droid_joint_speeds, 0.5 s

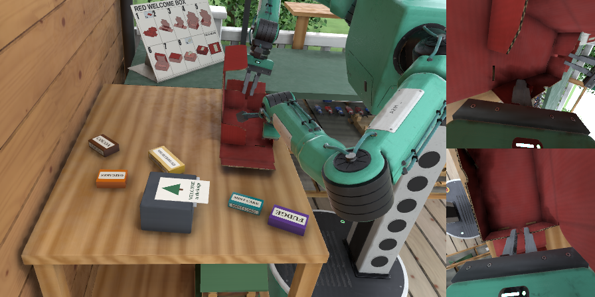R joints 107 49 -126 134 72 -53 -1, 436 -166 74, 18 22 -96, 98 -5 17, 16. L joints 66 50 -93 130 77 -40 72, 386 40 47, -3 -70 -71, -4 -71 70, 0. Torso joints 634. Base. Camera 571 1011 605, -5 -83 -55, -100 0 8

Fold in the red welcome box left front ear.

[0.00, 0.00, 0.00, 0.00, 0.00, 0.00, 0.00, 0.84, 0.03, 0.16, 0.05, -0.14, 0.41, -0.01, -0.47, 1.00, 0.000, 0.000, 0.000, 0.000]
